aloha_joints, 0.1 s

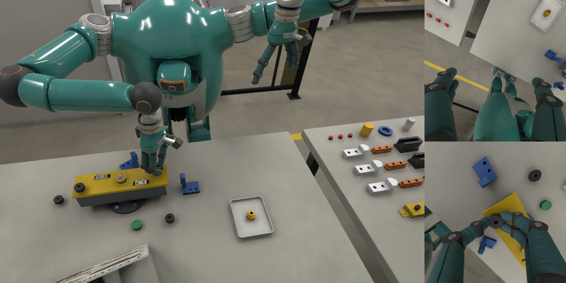R joints 93 51 -72 110 -88 89 -71, 419 -94 953, 0 -1 -100, 87 -50 0, 17, tips 0 -18 145, 12 17 146, -12 16 146. L joints 110 95 -60 128 -55 103 -1, 300 270 1152, 1 0 -100, 42 -91 1, 126, tips 0 75 145, 12 -74 147, -12 -74 147. Torso joints 470. Base. Camera 939 -50 1548, -69 15 -70, 20 98 2
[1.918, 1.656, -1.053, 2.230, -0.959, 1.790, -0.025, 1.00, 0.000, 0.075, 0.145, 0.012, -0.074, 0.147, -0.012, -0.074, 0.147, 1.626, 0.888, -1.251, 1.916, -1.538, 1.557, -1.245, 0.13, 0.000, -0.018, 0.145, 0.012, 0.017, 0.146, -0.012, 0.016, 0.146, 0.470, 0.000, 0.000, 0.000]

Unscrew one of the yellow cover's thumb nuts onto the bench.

[1.909, 1.653, -1.058, 2.230, -0.964, 1.785, -0.028, 1.00, 0.000, 0.075, 0.145, 0.012, -0.074, 0.147, -0.012, -0.074, 0.147, 1.620, 0.887, -1.254, 1.911, -1.540, 1.551, -1.744, 0.01, 0.000, -0.006, 0.141, 0.012, 0.009, 0.143, -0.012, 0.009, 0.143, 0.471, 0.000, 0.000, 0.000]
